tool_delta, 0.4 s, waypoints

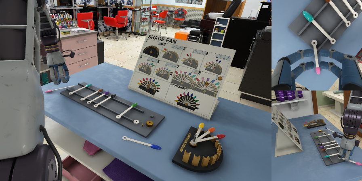R -322 394 761, 22 97 -14, 15 -17 -97, 13, tips 18 -14 131, 18 15 130, -18 15 130, -18 -14 130. Base. Camera 437, 3 48 88, 100 -6 0

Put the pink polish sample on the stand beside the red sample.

R502496528501499502501t500500500i500500500m500500500r500500500
